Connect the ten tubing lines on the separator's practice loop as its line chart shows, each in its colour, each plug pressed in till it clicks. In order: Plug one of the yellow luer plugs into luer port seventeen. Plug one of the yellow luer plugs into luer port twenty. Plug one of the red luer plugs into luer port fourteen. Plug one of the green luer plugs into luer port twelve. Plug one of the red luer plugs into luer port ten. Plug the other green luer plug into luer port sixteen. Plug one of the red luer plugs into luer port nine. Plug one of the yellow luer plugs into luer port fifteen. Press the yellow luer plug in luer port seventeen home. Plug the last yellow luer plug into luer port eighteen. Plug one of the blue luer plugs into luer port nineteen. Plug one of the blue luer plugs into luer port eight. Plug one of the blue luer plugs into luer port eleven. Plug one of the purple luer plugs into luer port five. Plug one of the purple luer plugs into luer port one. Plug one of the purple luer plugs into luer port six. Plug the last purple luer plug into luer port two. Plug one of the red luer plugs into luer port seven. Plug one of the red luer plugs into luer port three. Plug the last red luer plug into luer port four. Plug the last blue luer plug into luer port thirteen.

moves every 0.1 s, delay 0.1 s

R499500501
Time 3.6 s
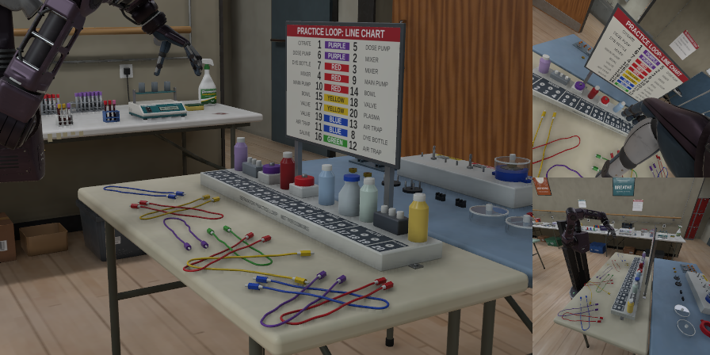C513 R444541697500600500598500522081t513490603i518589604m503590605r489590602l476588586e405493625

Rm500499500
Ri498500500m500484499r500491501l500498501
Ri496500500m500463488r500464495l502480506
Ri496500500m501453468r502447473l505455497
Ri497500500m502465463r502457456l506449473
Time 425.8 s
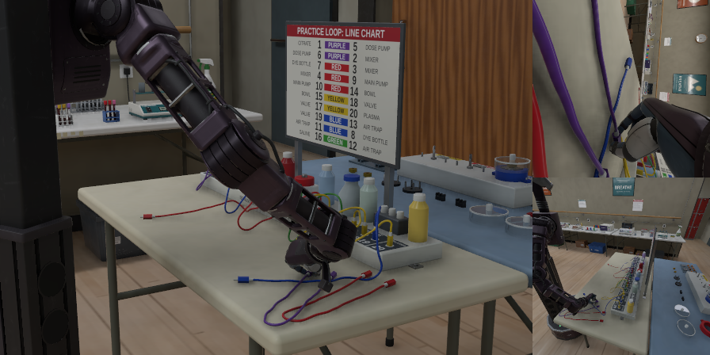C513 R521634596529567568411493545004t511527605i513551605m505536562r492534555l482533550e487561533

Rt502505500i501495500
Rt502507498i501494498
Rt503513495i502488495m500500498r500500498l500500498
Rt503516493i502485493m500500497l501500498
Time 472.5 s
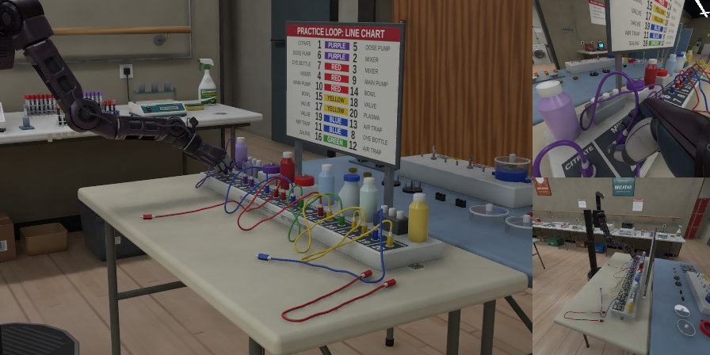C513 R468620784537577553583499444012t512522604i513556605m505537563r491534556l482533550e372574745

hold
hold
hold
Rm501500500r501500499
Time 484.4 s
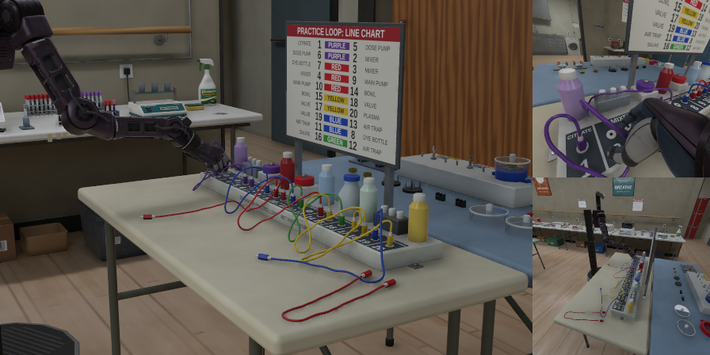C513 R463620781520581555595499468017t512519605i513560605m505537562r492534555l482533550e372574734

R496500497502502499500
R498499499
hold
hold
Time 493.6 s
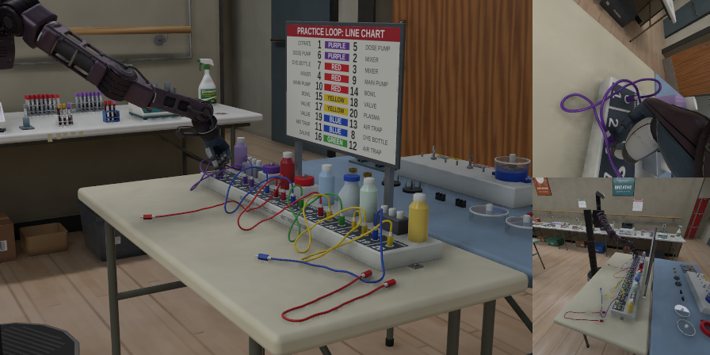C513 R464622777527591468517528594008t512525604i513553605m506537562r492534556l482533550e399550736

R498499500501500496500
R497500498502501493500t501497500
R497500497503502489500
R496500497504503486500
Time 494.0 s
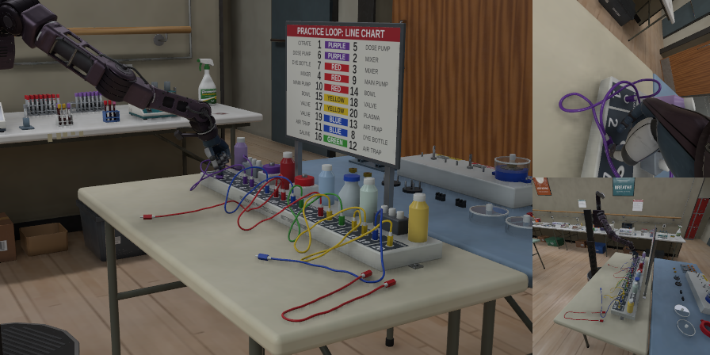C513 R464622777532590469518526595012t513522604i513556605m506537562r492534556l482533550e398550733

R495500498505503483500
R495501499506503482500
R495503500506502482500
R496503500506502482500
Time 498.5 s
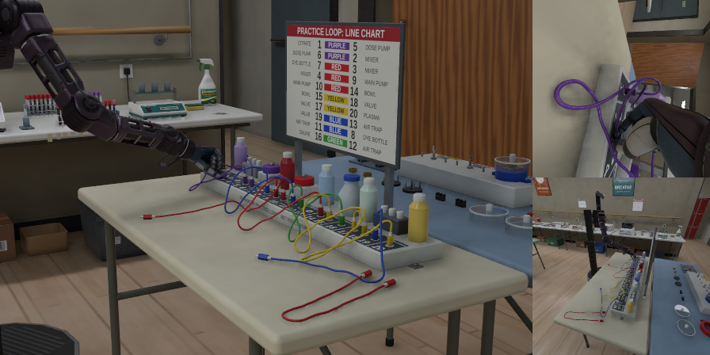C513 R464624775572565475536497593000t512531604i513550606m506537559r492534553l483533548e376570727

Rm500500497r500500498l500500498
R499500500r500500498l500500498
R499498501
R500491502501501500500m500500498r500500498l500500498
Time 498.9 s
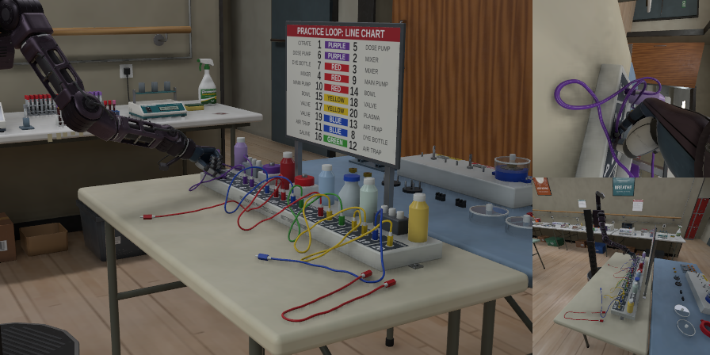C513 R464624775572565475536497593000t512531604i513550606m506537556r492534551l482533546e376570727

R501483504503502501500t503517493i504481492m500500498r500500498
R501479505509507503500t502512496i502487495m500500498r500500498l500501498
R501481504517514505500t502510497i502489496m500500498r500501498
R501486502524519507500m500501498
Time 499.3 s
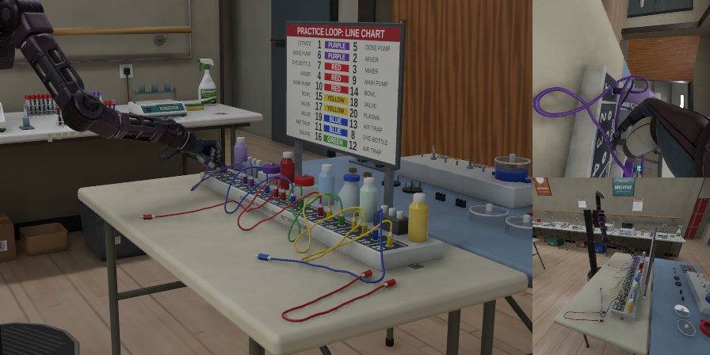C513 R465618776568569476542491590001t512530605i513549606m506537554r492534548l482534544e377569725

R501488501526521508500l500501500
R501490501526522508500r499501500
R501490501527522508500l500501500
R501492501526522508500t502512496i502488496
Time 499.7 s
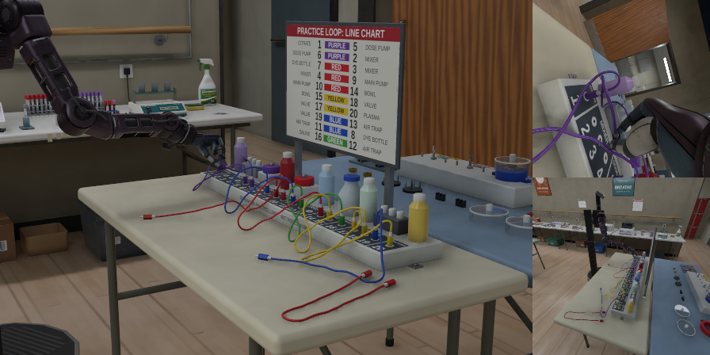C513 R465614776553583485568469567002t512529605i513549606m506538553r492535548l482535543e372573730

R502492501526521508500t502514495i502487495r500501499
R501492501526521508500t502512496i502489496
R501492500526522508500i502489497
R501493500526522508500i502489496
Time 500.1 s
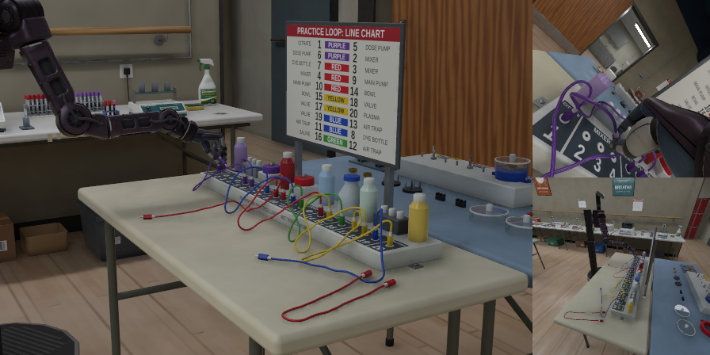C513 R465611777541591504586460531002t512530605i513549606m506538553r492536547l482535543e367577739

R501493501526522508500t502514495i502486495
R501493502526521508500t501512496i501488496
R501494503526522508500
R500497502526521508500t502514495i502487495
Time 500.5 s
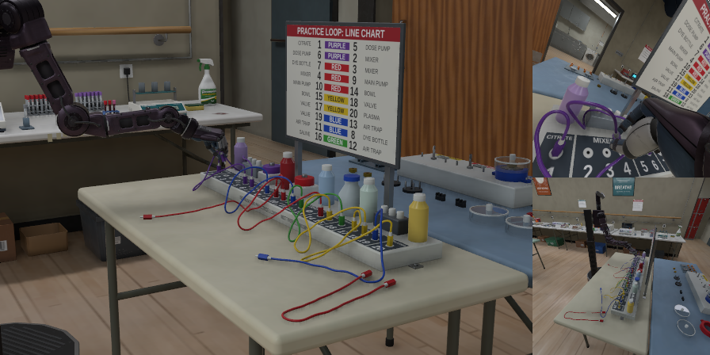C513 R466609778535590526594467490002t512530605i513549606m506538552r492536547l482535543e364578751

R499503501526521508500t502512496i502488496
R499508500526521508500t502511497i502489497
R499511500525521508500t502512496i502489496
R499512500520517506500
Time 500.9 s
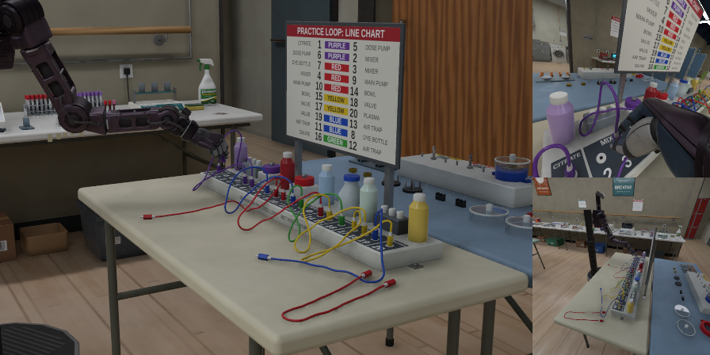C513 R466610779535581547588488455002t512530605i513549606m506538552r492536547l482535543e362576762

R499515500510510503500
R499513499503503501500t501511496
R499507500t501511497
R499502500
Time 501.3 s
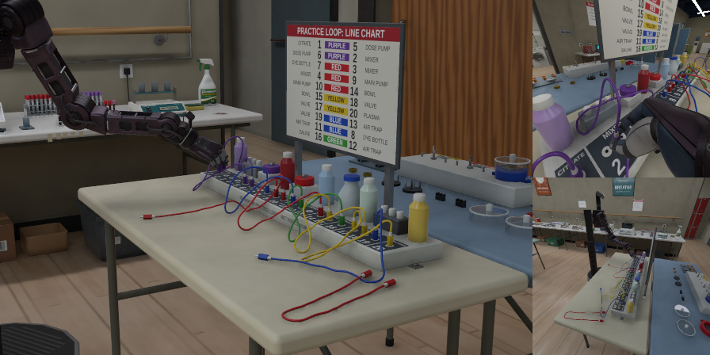C513 R466616779538575554582499443002t512529605i513549606m506538552r492536547l482535543e363574767

R499500500
hold
hold
R501500503t502515495i502486495
R502501506499500501500t502516494i502485494
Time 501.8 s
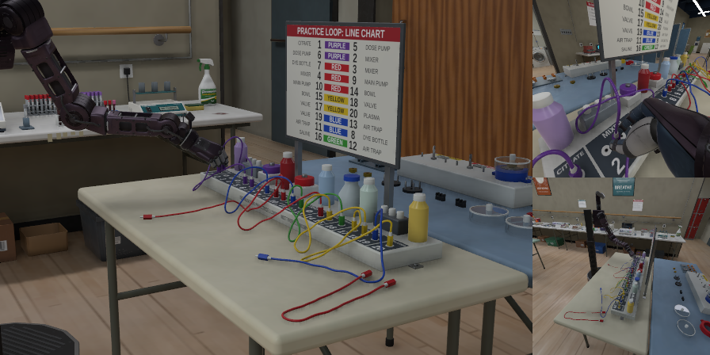C513 R466616779538575554583499444002t512529605i514549606m506538552r492536547l482535543e363575766

R503502509498501501500
R503503510497500502500
R502505510
R501504507
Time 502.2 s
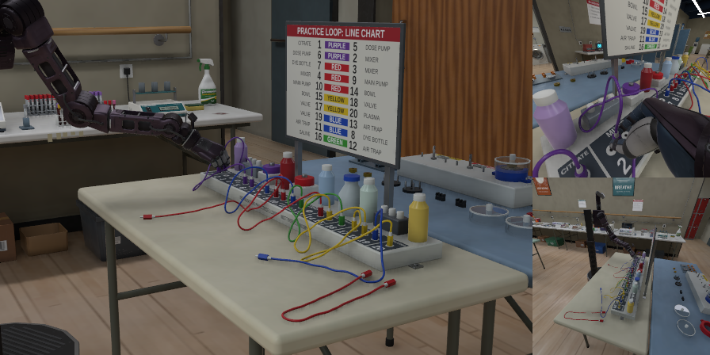C513 R467617782537577552582499443001t512530605i513549606m506538552r492536547l482535543e365573769

hold
R499500501
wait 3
R499500500499500500500
R499501500
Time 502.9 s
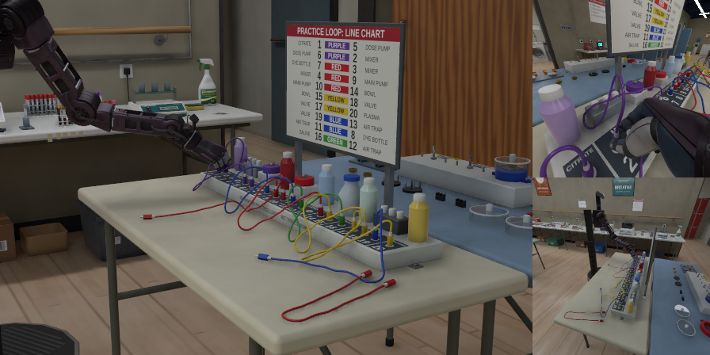C513 R468619784536578552583499444001t512530605i513549606m506538552r492536547l482535543e366572770

R499503501499500501500
R499504500
R499504500
R499505500t501517494i503483493
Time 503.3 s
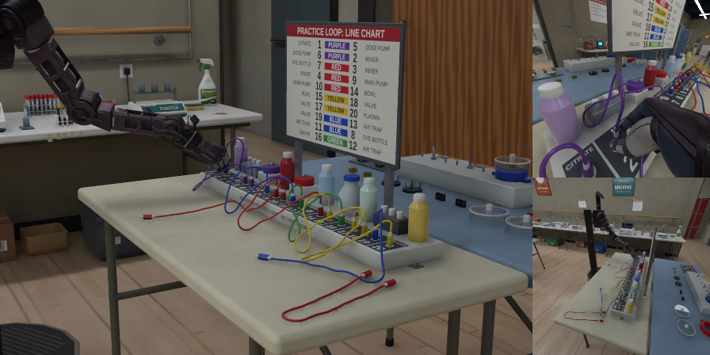C513 R468619784535579551583499444001t512530605i513549606m506538552r492536547l482535543e367571770

R498506500t502520493i504481492
R498506500t501523491i504478490
R499507501t503526488i505476488
R500507502t502528486i505473486
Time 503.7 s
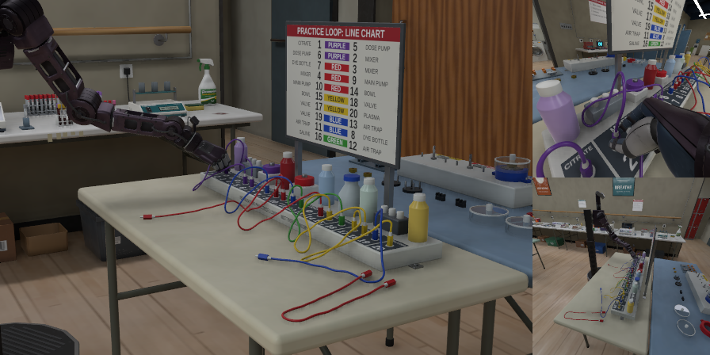C513 R468620784536578551583499444001t514530605i513549606m506538552r492536547l482535543e367571770

R500507500t503530485i506471484
R499507498
R498508498
R496508500
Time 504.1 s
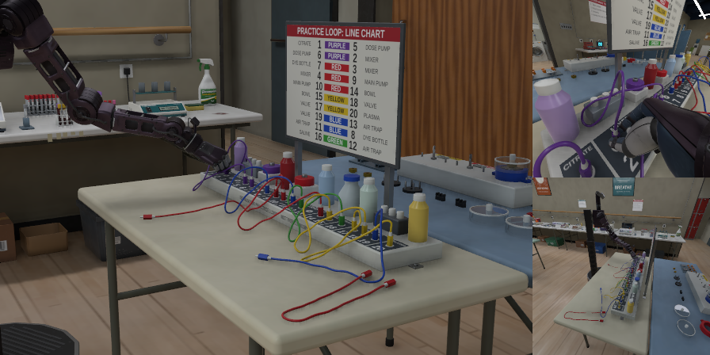C513 R468621784536578551583499444000t516531605i513549606m506538552r492536547l482535543e368571769

R496508502
R496509503499500501500
R497509503
R498509503
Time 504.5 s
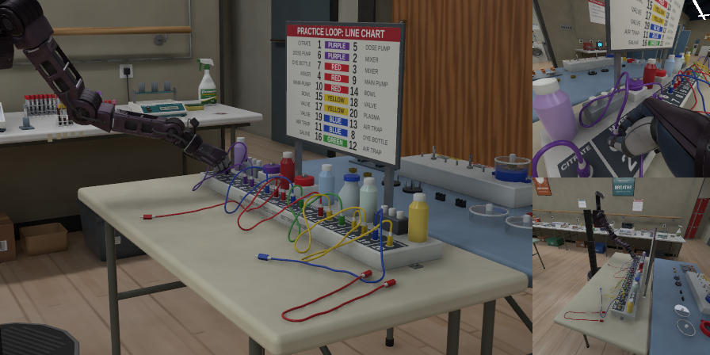C513 R468621783537578550582498443000t517531604i513549606m506538552r492536547l482535543e368571769

R498509502
hold
hold
R497506502499500501500t499530484i506470483
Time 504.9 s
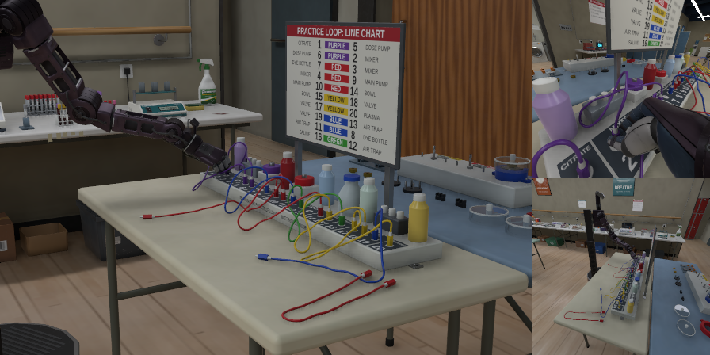C513 R468621783537578550582498443000t518532604i513549605m506538552r492536547l482535543e368571769

R497504503499500500500
R496503503497500497500
R495503503496500494500
R495503503495500493500
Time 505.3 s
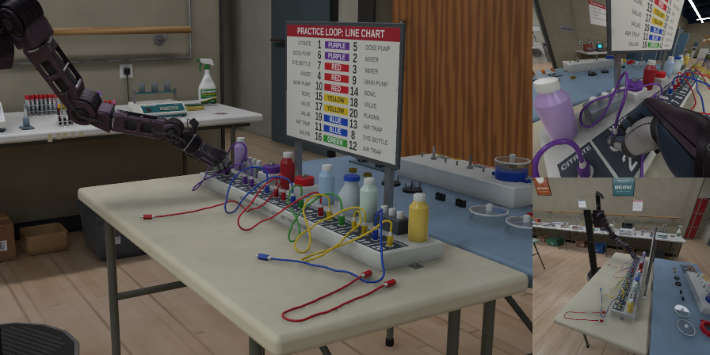C513 R468621783539578549582495443000t518532604i513549606m506538552r492536547l482535543e367571770

R495504504495500493500
R496505504496500495500
R496507503498500497500
R497508502
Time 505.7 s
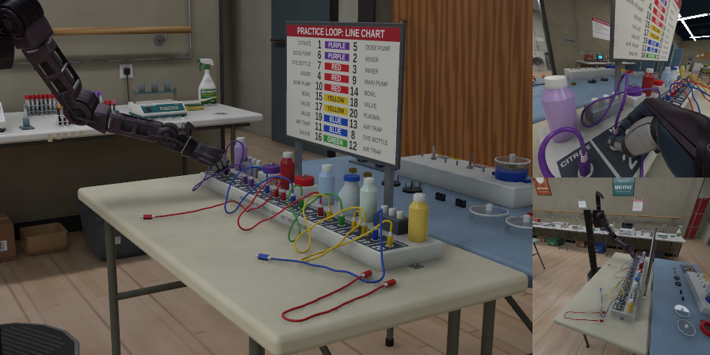C513 R467621784546577544581483444000t518532604i513549606m506538552r492536547l482535543e364572772

R497509502
R498509502
R498509502
hold
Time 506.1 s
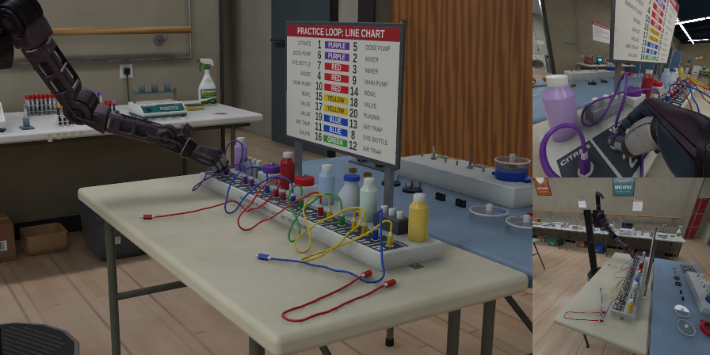C513 R467622784548576544581481444000t518532604i514549606m506538552r492536547l482535543e364572772

hold
hold
R498502503t499529485
R498500503t498520490i504478489m500500502r500500501l500500501
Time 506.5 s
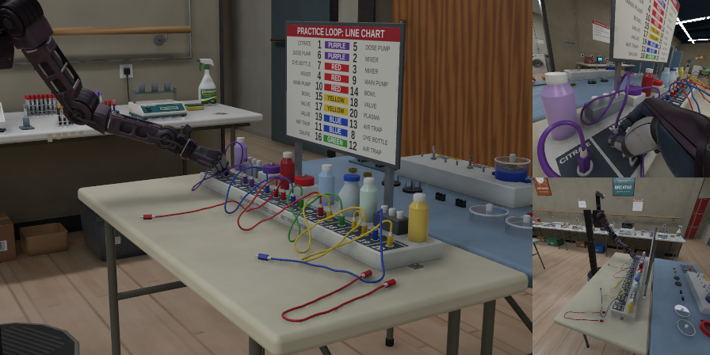C513 R467622784548576544581482444000t518532604i513549606m506538552r492536547l482535543e364572772

R498500503t496503498i501494497m500499505r500498505l500499503
R497499502t495490500i499506499m500497507l501497505
R496496499t495488501i499507500m499499507r500499506l501498505
R494491496t496488501i500507500r500500504
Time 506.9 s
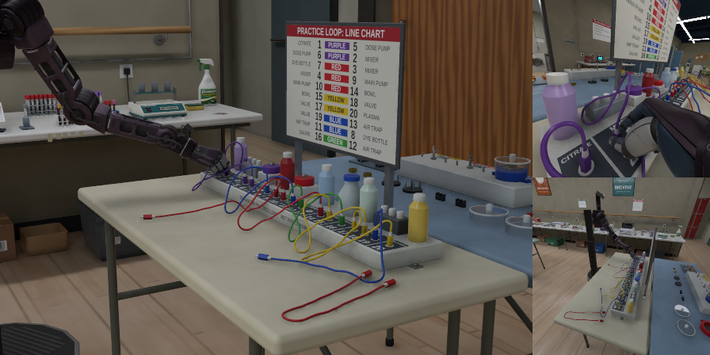C513 R467622784547577544581482444001t515531604i513552605m506537557r492534551l482534546e364572773

R488481488t499495500m500501503
R482472480499499500500t500499500i500501500r500500502l500500501
R477467472498496501500i500499500m500500501r500500501l500500501
R475467467497492502500
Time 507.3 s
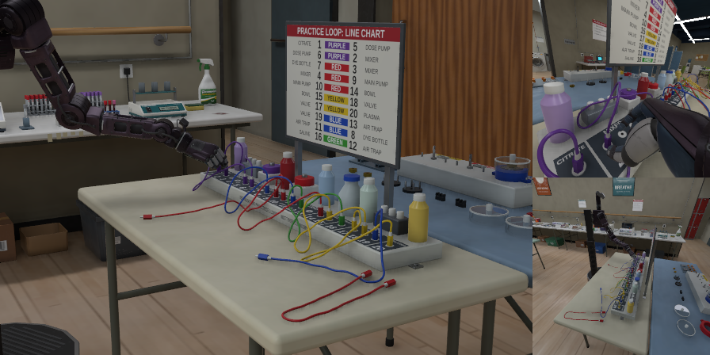C513 R463616780547577543581482444015t512520604i513559605m505537562r492534555l482533549e357576770

R475471462494487504500
R476476460491482505500
R477481460489478505500
R478484461488476505500
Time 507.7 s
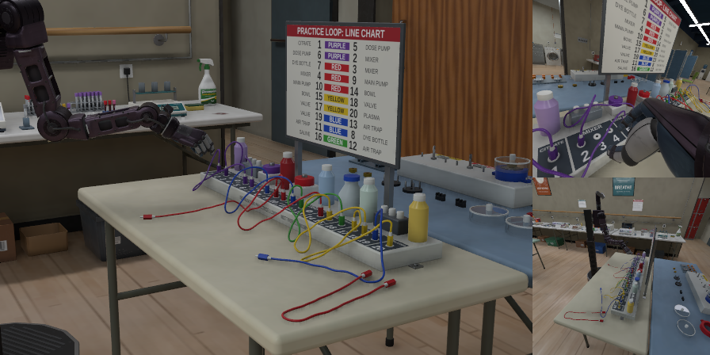C513 R453605766536582543589483458014t512521605i513558605m505537562r492534555l482533550e350582751

R480487466487476504500e504490419
R483490473488479503500e505484426
R489495482491485502500
R494497491495491501500
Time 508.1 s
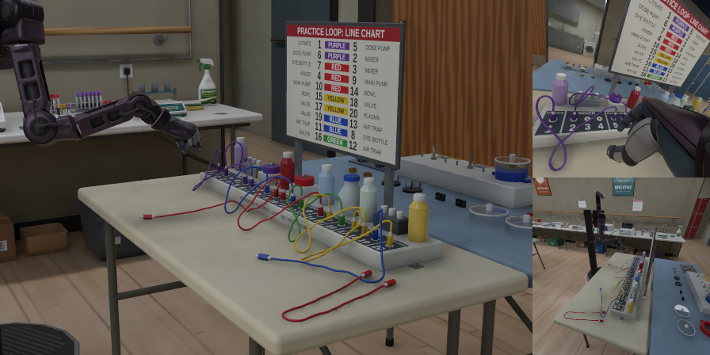C513 R445600752519591537598483490014t512521605i513558605m505537562r492534555l482533550e350579722

R498499497
R499499500
hold
hold
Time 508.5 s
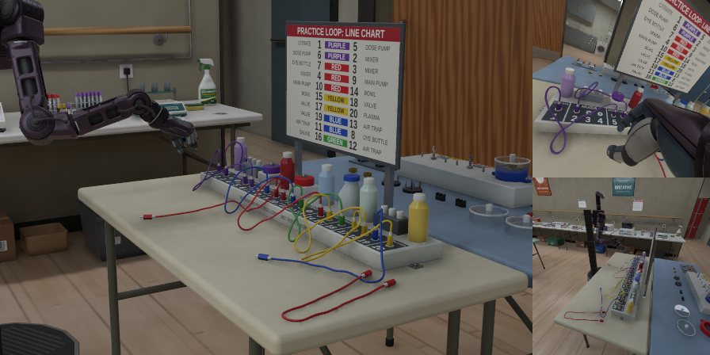C513 R443599750515593534599484499014t512521605i513558605m505537562r492534555l482533550e350577716

hold
hold
R501500501
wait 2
R499500501
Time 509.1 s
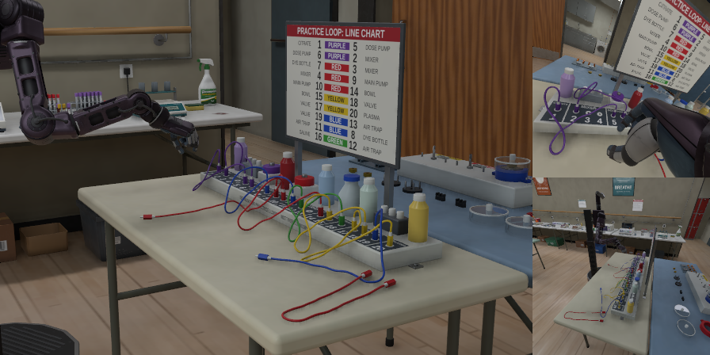C513 R444599750516593534599484499014t512521605i513558605m505537562r492534555l482533550e351577716

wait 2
B499499500
B497497501
B494493501
B491488502
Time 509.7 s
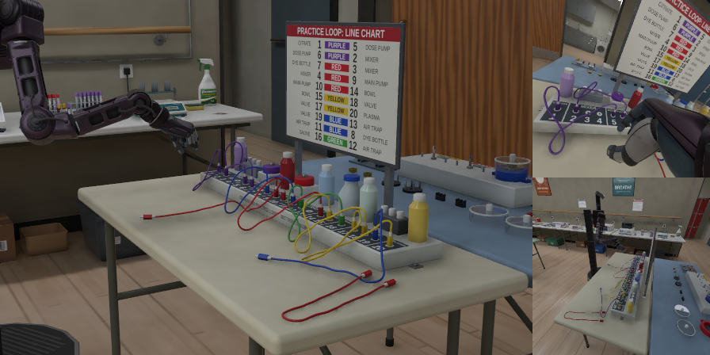C513 R444599749515593534599484499014t512521605i513558605m505537562r492534555l482533550e351577715

B488484503
B486481504
B483477504
B479473504
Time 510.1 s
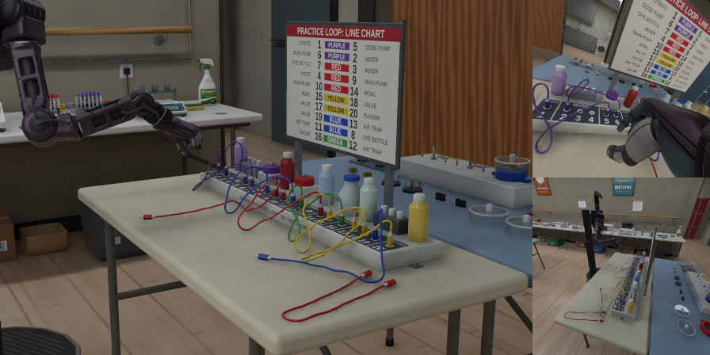C513 R447599742515593535599484500014t512521605i513558605m505537562r492534555l482533550e354577709

B476469505
B474466506
B472462507
B469459507
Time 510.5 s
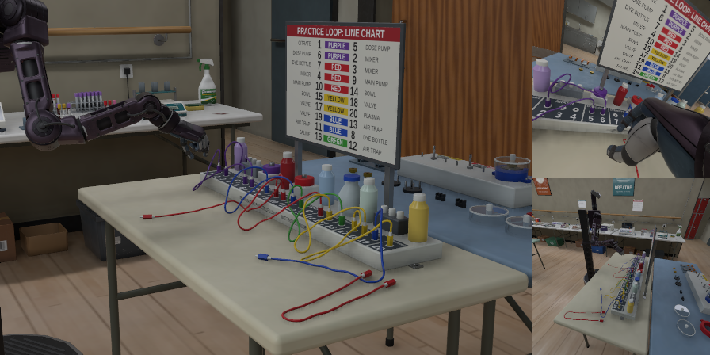C513 R454599729515593535599484501014t512521605i513558605m505537562r492534555l482533550e360577695

B467456507
B465454508
B463451509
B461449509
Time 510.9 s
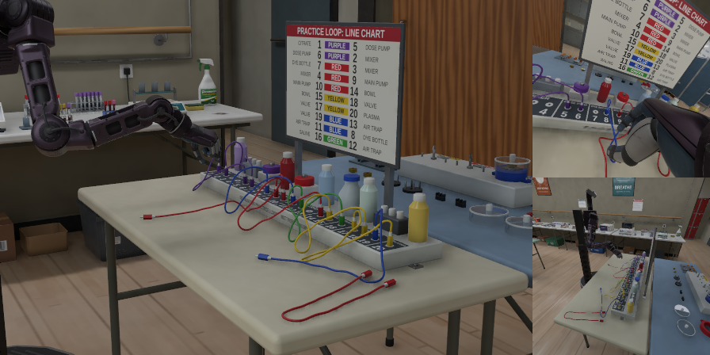C513 R463599712514593535599484504014t512521605i513558605m505537562r492534555l482533550e370577676

B460446509
B458444509
B456442510
B454440510
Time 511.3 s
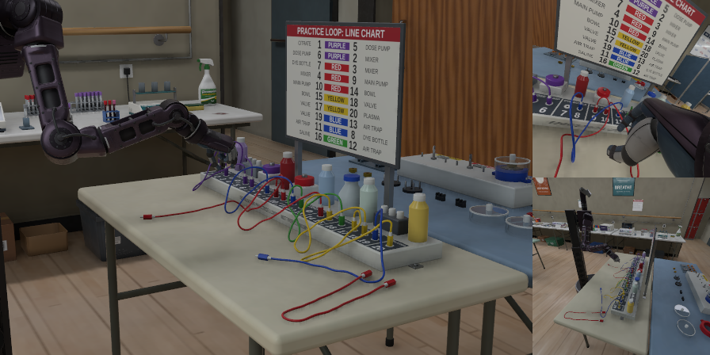C513 R475599690513593535599484506014t512521605i513558605m505537562r492534555l482533550e383577653

B454439511
B454438511
B454438511
B453438510
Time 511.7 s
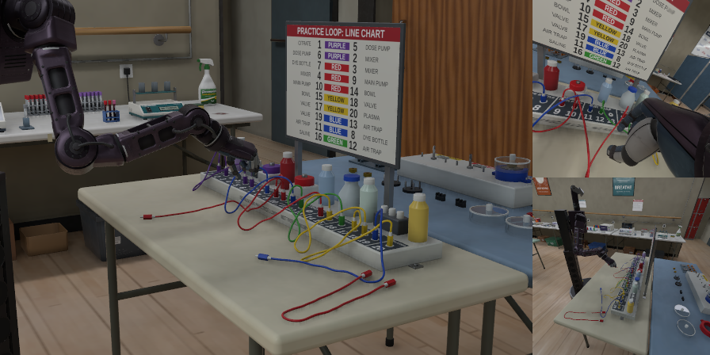C513 R489599666512593536598484509014t512521605i513558605m505537562r492534555l482533550e398577626

B452437511
B453437511
B453437511
B453438510
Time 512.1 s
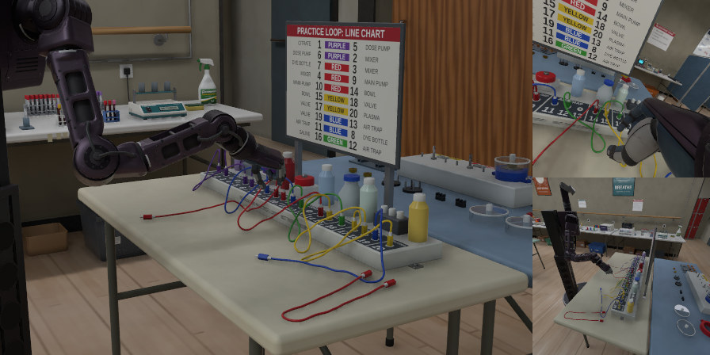C513 R504599642511593536598484512014t512521605i513558605m505537562r492534555l482533550e414577599

B454439510
B454439511
B456441511
B457443510
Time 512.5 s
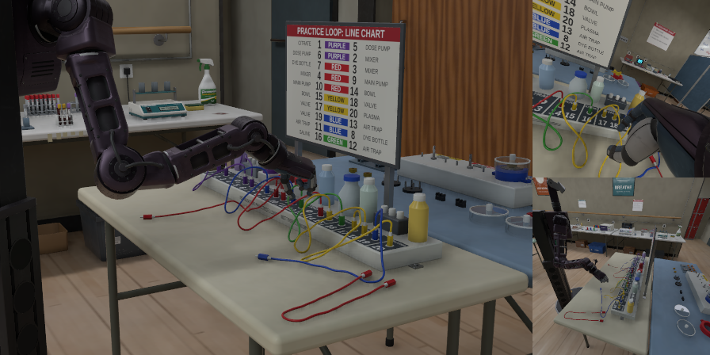C513 R519599620510593537597484515014t512521605i513558605m505537562r492534555l482533550e431577574

B458445509
B459446509
B462449509
B463451508
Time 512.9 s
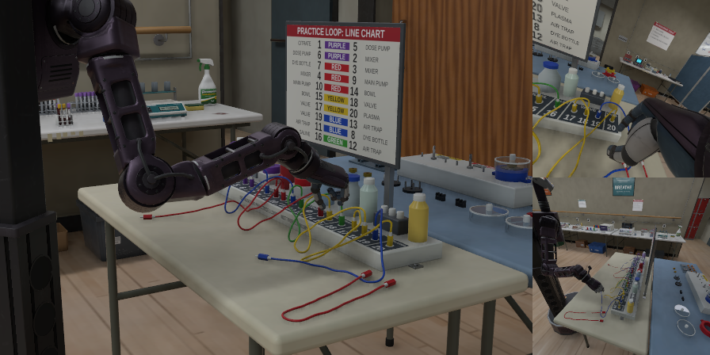C513 R534599600509593537597484518014t512521605i513558605m505537562r492534555l482533550e447577551

B466455508
B468458507
B470460507
B472464506
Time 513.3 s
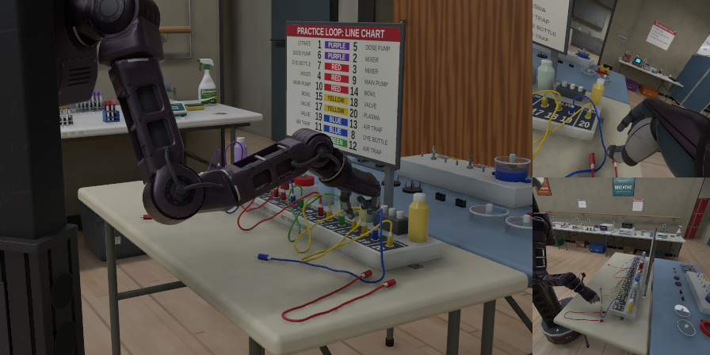C513 R546599584508593537597484520014t512521605i513558605m505537562r492534555l482533550e461577532

B475467506
B478471505
B481475504
B483478504
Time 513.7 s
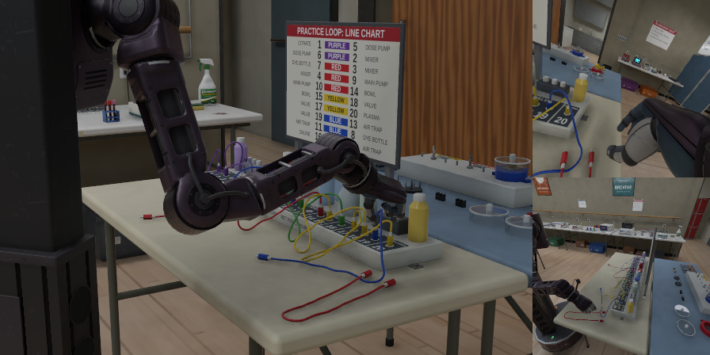C513 R555599572507593537596484522014t512521605i513558605m505537562r492534555l482533550e471577519

B487482503
B490486503
B492490502
B495494501
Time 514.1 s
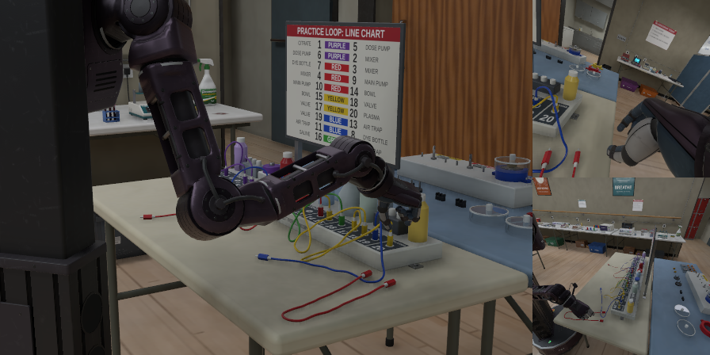C513 R560599566507593537596484523014t512521605i513558605m505537562r492534555l482533550e477577512

hold
hold
hold
hold
